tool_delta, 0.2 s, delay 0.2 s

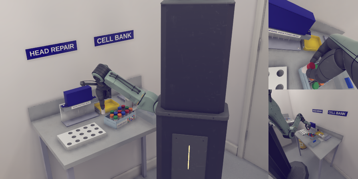R -197 689 1389, -1 100 -1, -2 1 100, 8, tips 20 37 148, 22 74 149, 8 54 76, -13 51 68. Base. Camera 821, -1 40 92, 100 4 0

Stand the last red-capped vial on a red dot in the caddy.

R476523501499499503492t501509498i501492497m500500500r500500500 B500500500
